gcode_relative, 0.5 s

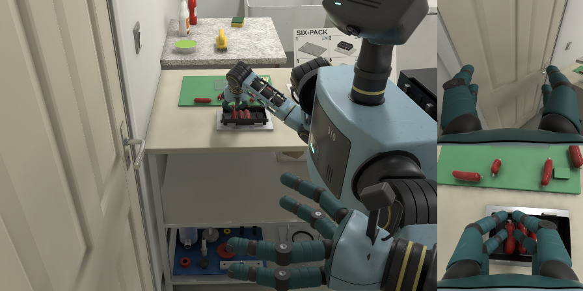R 201 -672 68, -2 -58 -81, -100 4 -1, 6, tips 19 -11 131, 19 11 131, -19 12 131, -19 -11 131. L 327 338 473, 78 -62 -7, -63 -78 -5, 112, tips 19 66 131, 19 -66 131, -19 -66 131, -19 66 131. Base. Camera 422 668 817, -10 -82 -57, -99 13 -1

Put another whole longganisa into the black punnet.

T1 G91 G1 X-0.2 Y0.9 Z-3.6 A0.0 B0.0 C0.0 S22.5
T1 M100 (thumb) 0.0 -7.9 -0.1
T1 M100 (index) 0.0 9.2 0.2
T1 M100 (middle) 0.0 12.9 0.6
T1 M100 (ring) 0.0 -11.9 -1.0
T2 G91 G1 X0.0 Y0.4 Z-0.1
